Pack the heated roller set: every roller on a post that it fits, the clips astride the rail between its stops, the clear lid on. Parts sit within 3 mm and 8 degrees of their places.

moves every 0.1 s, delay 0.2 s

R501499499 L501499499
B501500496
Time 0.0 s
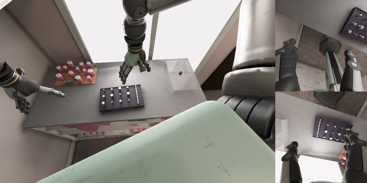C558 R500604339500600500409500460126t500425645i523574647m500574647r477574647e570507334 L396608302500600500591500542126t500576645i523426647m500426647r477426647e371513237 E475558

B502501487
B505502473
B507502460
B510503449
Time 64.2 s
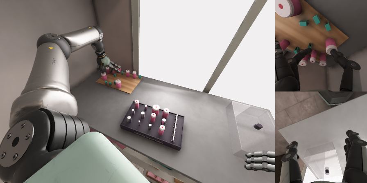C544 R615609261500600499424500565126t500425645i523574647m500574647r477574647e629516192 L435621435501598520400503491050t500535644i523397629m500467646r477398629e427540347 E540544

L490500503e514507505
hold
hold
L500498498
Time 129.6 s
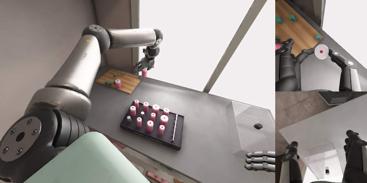C544 R614609261500600499424500565126t500425645i523574647m500574647r477574647e628516192 L516610422486585551597501525033t500527645i523422645m500476646r477416643e464533352 E540544

L510493446499496500500e516472488
L504494447499495500500e514473487
L499495445499495500500e513471485
L495494446500496500500e511471484
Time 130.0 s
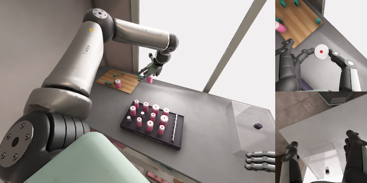C543 R614609261500600499424500565126t500425645i523574647m500574647r477574647e628516192 L523608400483585550595501531033t500527645i523422645m500476646r477416643e470521348 E540544

L491494446500497501500e512469480
L488495446499497501500e511470479
L487495447499497500500e510472478
L485496448499497500500e508478482
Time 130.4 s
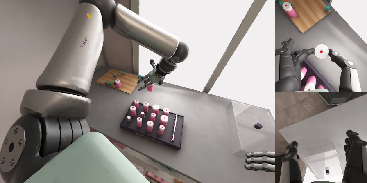C543 R614609261500600499424500565126t500425645i523574647m500574647r477574647e628516192 L521606377480584550593501536033t500527645i523422645m500476646r477416643e474507340 E540544

L483496448499497500500e508479480
L482497449499497500500e510480479
L482501449499497501500e512486483
L485506457e514496491
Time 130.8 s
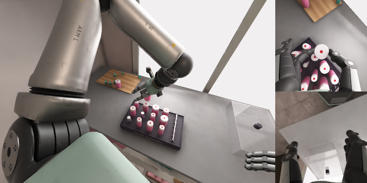C543 R615609261500600499424500565126t500425645i523574647m500574647r477574647e628516192 L514604352477584549591501541033t500527645i523422645m500476646r477416643e478494329 E540544

L490513471499498500500e515504498
L495513485
hold
hold
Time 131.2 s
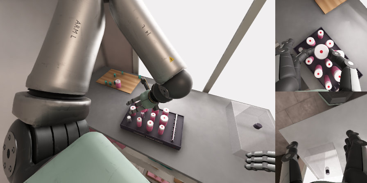C543 R615609261500600500424500565126t500425645i523574647m500574647r477574647e628516193 L509606338476584549590501543033t500527645i523422645m500476646r477416643e483493327 E540544

hold
hold
L499500499
L499500499502500501500
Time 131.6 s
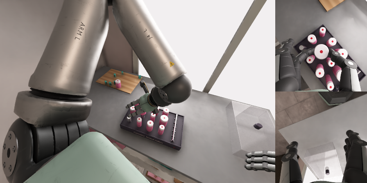C543 R615609261500600499424500565126t500425645i523574647m500574647r477574647e628516192 L508608336475584548590501544033t500527645i523422645m500476646r477416643e484493327 E540544

L500501499504500502500
L500501499506500502500
L500502500507500503500e527501486
L499503500507500503500e529499482
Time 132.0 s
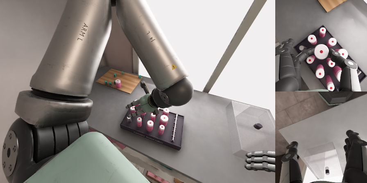C543 R615609261500600499424500565126t500425645i523574647m500574647r477574647e628516192 L509609336474582551590501544033t500527645i523422645m500476646r477416643e490494325 E540544

L499503500507500503500e527501482
L498504500505500502500
L499506500
L498509500
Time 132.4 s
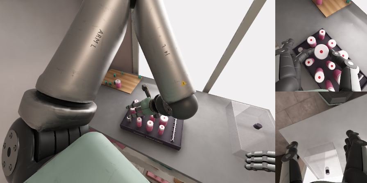C543 R615609261500600500424500565126t500425645i523574647m500574647r477574647e628516192 L509610336471576558590501544033t500527645i523422645m500476646r477416643e499494319 E540544

L498514500500500500500e513510501
L499521499
L499522501
L499517500
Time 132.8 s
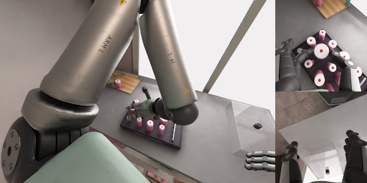C543 R615609261500600500424500565126t500425645i523574647m500574647r477574647e628516193 L509614337470574560590501544032t500526644i523422645m500476646r477416643e506499319 E540544

L499511499
L499507499t500489497m500517495r500497499
L498504499t500501500m500501500r500499500
L498502500m500499500
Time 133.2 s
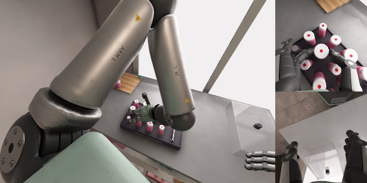C543 R614609261500600499424500565126t500425645i523574647m500574647r477574647e628516192 L509621336470574560590501544032t500526644i523422645m500476646r477416643e509503319 E540544

Lr500502501
Lt500500499
Lt500501500i500498499m500499500r500501500
Lt500505500i500494497m500495500r500496498
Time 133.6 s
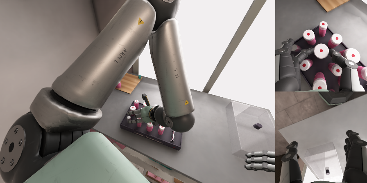C543 R615609261500600500424500565126t500425645i523574647m500574647r477574647e628516192 L509622336470574560590501544037t500529644i523422645m500474647r477417644e510505320 E540544

Lt500507500i500486492m500493500r500488492
Lt500506500i500484490m500495500r500487491
L498501501t500503500i500484490
L498501502i500487491r500491492
Lt500499500r500492494
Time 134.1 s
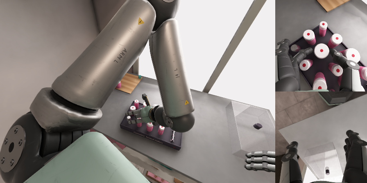C543 R614609261500600500424500565126t500425645i523574647m500574647r477574647e628516192 L508622337470574560590501544048t500534644i523409638m500468647r477407637e510505320 E540544

Li500496496
Li500498498r500496497
L499499499
L499494500
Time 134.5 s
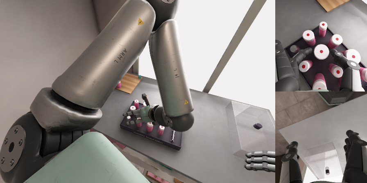C543 R614609261500600500424500565126t500425645i523574647m500574647r477574647e628516192 L508623337470574560590501544048t500534645i523399631m500468647r477398630e510505320 E540544

L499487500
L500478504499499498500
L502471510498497494500t500501500m500499500
L508473522497495491500
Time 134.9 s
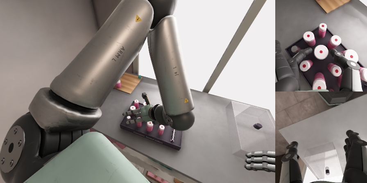C543 R614609261500600500424500565126t500425645i523574647m500574647r477574647e628516192 L508619337470574560590501544048t500534645i523398630m500468647r477397629e505500320 E540544

L513479535497494490500e456486514
L517488544496494489500e460496517
L518495547496494488500e463507523
L516499548496493488500e463520531
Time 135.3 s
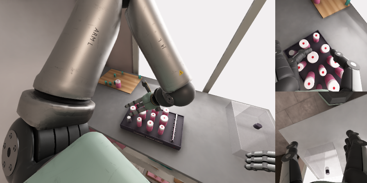C543 R615609261500600500424500565126t500425645i523574647m500574647r477574647e628516192 L513609349476581554586491551049t500534644i523398630m500467647r477397629e486493326 E540544

L513502547495492487500e463529535
L510504545494492487500e464532532
L508504544494492487500e466534527
L504504541494491487500e468534522
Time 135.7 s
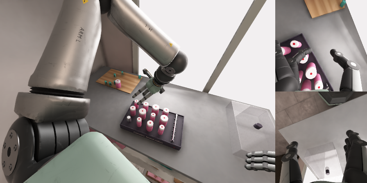C543 R615609261500600500424500565126t500425645i523574647m500574647r477574647e628516192 L520609366484587546578482560049t500534644i523398630m500467647r477397629e474500336 E540544

L500503539494490487500e470531518
L495503536493491487500e471529514
L490504534492490487500e471528511
L485504530492490488500e473524507
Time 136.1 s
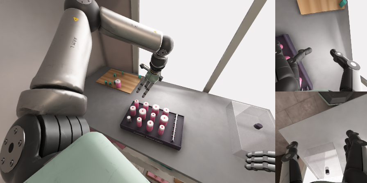C544 R615609261500600500424500565126t500425645i523574647m500574647r477574647e628516192 L522611384496593536565475572049t500534644i523398630m500467647r477397629e459514346 E540544

L481503528492490488500e472525506
L476503525492490488500e471525504
L471504522491490489500e473518500
L466505519490491490500
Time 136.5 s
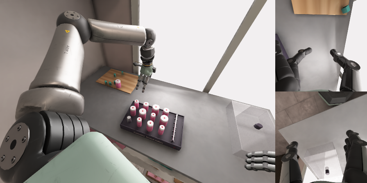C543 R615609261500600500424500565126t500425645i523574647m500574647r477574647e628516192 L516614400511597522546475585049t500534644i523398630m500467647r477397629e443528349 E540544

L462504516490491490500
L457504513490490490500
L452504512490490491500
L450505509490491492500e479517495
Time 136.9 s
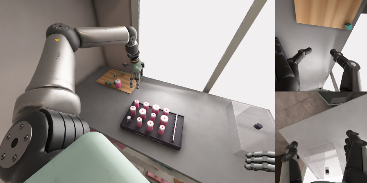C544 R615609261500600499424500565126t500425645i523574647m500574647r477574647e628516192 L501616407524597510530483594049t500534644i523398630m500467647r477397629e430534347 E540544

L448505507490492493500
L448504505491493494500
L448503504492493494500
L457503503494495496500
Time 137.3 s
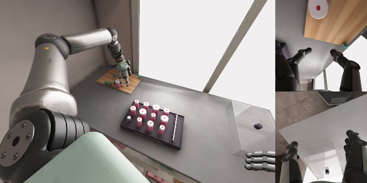C544 R615609261500600499424500565126t500425645i523574647m500574647r477574647e629516192 L482618411533594500517493598049t500534644i523398630m500467647r477397629e423540345 E540544

L468502501496497498500
L482501500
hold
hold
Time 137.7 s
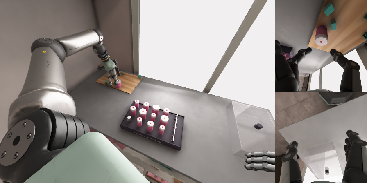C544 R615609261500600499424500565126t500425645i523574647m500574647r477574647e629516192 L464620413540591494509502600049t500534644i523398630m500467647r477397629e420542344 E540544

hold
hold
hold
L501498498
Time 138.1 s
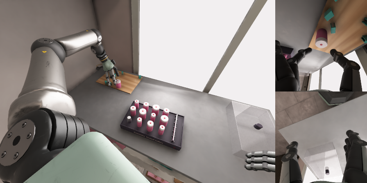C544 R615609261500600499424500565126t500425645i523574647m500574647r477574647e629516192 L462620413540591494509503600049t500534644i523398630m500467647r477397629e420542344 E540544

hold
hold
L500505498
L500513497
L500517497
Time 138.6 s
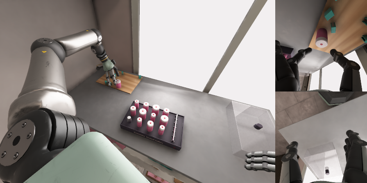C544 R615609261500600499424500565126t500425645i523574647m500574647r477574647e629516192 L462620413540591494509502600049t500534644i523398630m500467647r477397629e419542344 E540544

L500516498t500499500m500502500
L500511499t500496500m500505500
L500505499
L501501498t500496500m500505500
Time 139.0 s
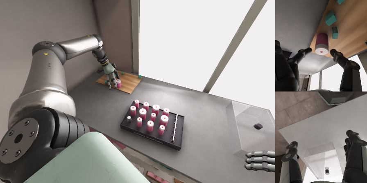C544 R615609261500600499424500565126t500425645i523574647m500574647r477574647e629516192 L462628412540591494509503600049t500534644i523398630m500468647r477397629e419545344 E540544

Lt500496500m500505500
L500499499t500496500m500505500
Lt500496500m500505500
Lt500501500m500501500
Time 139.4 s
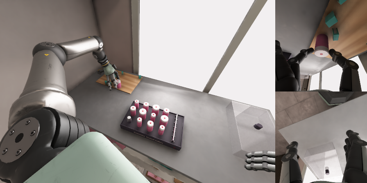C543 R615609261500600499424500565126t500425645i523574647m500574647r477574647e629516192 L462629412540591494509502600038t500530645i523398630m500474647r477397629e419545344 E540544

Lt500493498i500502502m500512496r500502501
L500497498t500485496i500506505m500524491r500505504
L501490497t500478493m500532486r500506505
L505483494500501500500i500506505m500529488r500506505
L516479481501505501500t500478492i500506505m500530487r500506505
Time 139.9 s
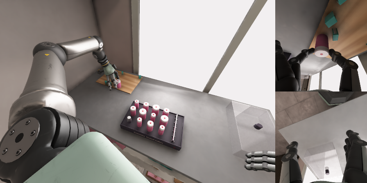C544 R615609261500600499424500565126t500425645i523574647m500574647r477574647e629516192 L462628412540591494509503600034t500528644i523401632m500477646r477400631e419545344 E540544

L528479468501509502500i500507505r500506505
L533480460501513502500r500507505
L532483458501515502500t500479493i500505503r500507504e497494497
L531484457500517502500i500505503r500504503e500491499
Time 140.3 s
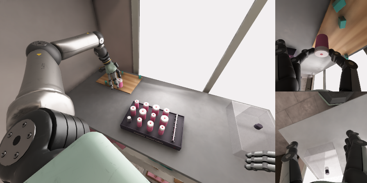C544 R615609261500600499424500565126t500425645i523574647m500574647r477574647e629516192 L469621405538592492516502599033t500528644i523407637m500477646r477406636e415544342 E540544

L528483457500518502500i500506504r500505503
L524483456500518501500i500506503r500505503
L520484455499518501500r500502501
L517484452499519500500i500502501r500502501e503492500
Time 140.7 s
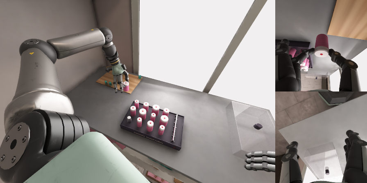C543 R615609261500600499424500565126t500425645i523574647m500574647r477574647e629516192 L483614385531594484543501590033t500527644i523414642m500477646r477413641e413541340 E540544

L513484452499519500500i500503501r500502501e501487498
L509483450499519500500i500504502e499485496
L505484450498519499500e497486495
L501484447498519499500e496488494
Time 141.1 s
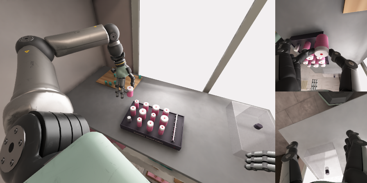C544 R615609261500600499424500565126t500425645i523574647m500574647r477574647e629516192 L489608367526594476564502577033t500527644i523417643m500477646r477416643e413538339 E540544

L499487447497518499500e494491494
L497497448497516499500e493501496
L496507451497514498500e492507496
L496516467498510498500
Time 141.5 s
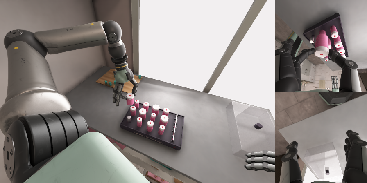C543 R615609261500600499424500565126t500425645i523574647m500574647r477574647e628516192 L490602345519593468582503557033t500527644i523421645m500477646r477417643e410533337 E540544

L498519483498507499500
L500513494
hold
hold
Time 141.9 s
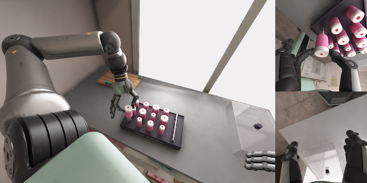C543 R615609261500600499424500565126t500425645i523574647m500574647r477574647e629516192 L489607330515592463590502543033t500527644i523421645m500477646r477417643e408537336 E540544

L499499499
hold
hold
hold
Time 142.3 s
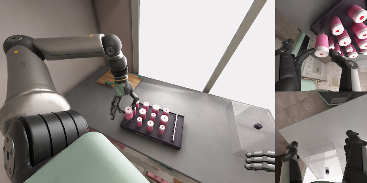C543 R615609261500600499424500565126t500425645i523574647m500574647r477574647e628516192 L489609330515591462591503542033t500527644i523421645m500477646r477417643e408537336 E540544

L499500500
hold
hold
hold
L500502499501500499500
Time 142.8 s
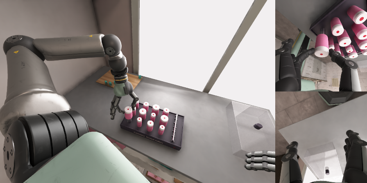C543 R615609261500600499424500565126t500425645i523574647m500574647r477574647e629516192 L489609330515591462591503542033t500527644i523421645m500477646r477417643e408537336 E540544

L500504498
L500506498
L500508499
L500511499
L500515499e501509503
